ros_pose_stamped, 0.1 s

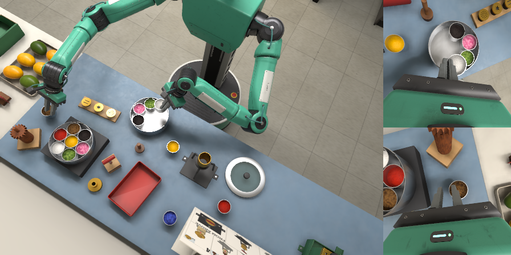R 834 -419 78, 52 -8 -85, -7 -100 5, 22. L 565 5 113, 39 -29 -87, -50 -87 6, 3. Base. Camera 1011 307 1194, -37 -12 -92, -50 86 9
right_pose: {position: {x: 0.8343, y: -0.4193, z: 0.0779}, orientation: {x: 0.961, y: -0.025, z: 0.273, w: 0.035}}
right_gripper: {position: 0.0220}
left_pose: {position: {x: 0.5651, y: 0.0047, z: 0.1129}, orientation: {x: 0.937, y: -0.241, z: 0.235, w: 0.094}}
left_gripper: {position: 0.0029}
base: {forward: 0.0000, left: 0.0000, turn_left: 0.000}

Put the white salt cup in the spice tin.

right_pose: {position: {x: 0.8344, y: -0.4196, z: 0.0777}, orientation: {x: 0.961, y: -0.025, z: 0.273, w: 0.035}}
left_pose: {position: {x: 0.5643, y: 0.0046, z: 0.1070}, orientation: {x: 0.937, y: -0.241, z: 0.235, w: 0.094}}
left_gripper: {position: 0.0000}
base: {forward: 0.0002, left: 0.0001, turn_left: 0.000}
